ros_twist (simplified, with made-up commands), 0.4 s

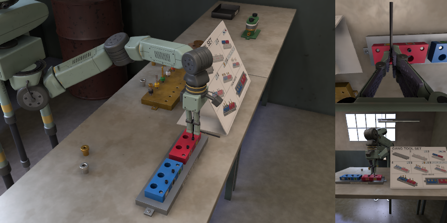R 835 72 100, 0 0 -100, -5 -100 0, 4. Base. Camera 1118 -765 767, -34 75 -56, 91 41 -1

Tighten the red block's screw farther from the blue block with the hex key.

twist: {linear: {x: -0.003, y: 0.006, z: -0.002}, angular: {x: 0.00, y: 0.00, z: 2.20}}
gripper: {position: 0.000}
cmd_vel: {linear: {x: 0.000, y: 0.000}, angular: {z: 0.000}}
